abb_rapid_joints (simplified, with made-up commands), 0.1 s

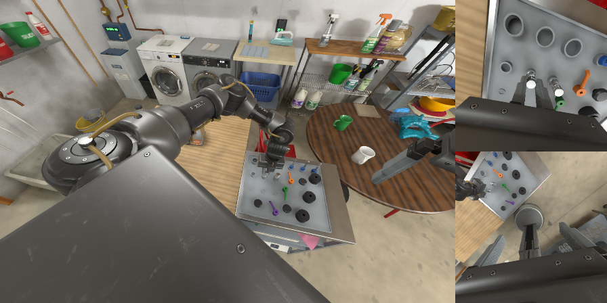R joints 158 15 -126 125 -40 46 -159, 367 -124 1359, 0 0 -100, 0 -100 0, 110. L joints 80 17 -113 84 -63 -7 12, 520 155 914, 0 0 -100, 58 -82 0, 18. Torso joints 902. Base. Head 42 53. Camera 106 49 1589, 45 40 -80, 66 -75 0
T_ROB_R: MoveAbsJ [157.9,15.0,-125.7,125.5,-39.6,45.7,-159.5], v10, fine, tool0;
T_ROB_R: g_MoveTo 110.0;
T_ROB_L: MoveAbsJ [79.6,16.8,-113.0,83.6,-63.1,-7.2,12.3], v10, fine, tool0;
T_ROB_L: g_MoveTo 18.4;
Set_torso [901.6];
Set_base [0.0,0.0,0.0];
Set_head [41.6,53.0];

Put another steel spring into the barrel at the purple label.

T_ROB_L: MoveAbsJ [80.0,17.0,-112.8,84.2,-63.6,-7.0,12.7], v30, fine, tool0;
T_ROB_L: g_MoveTo 14.5;
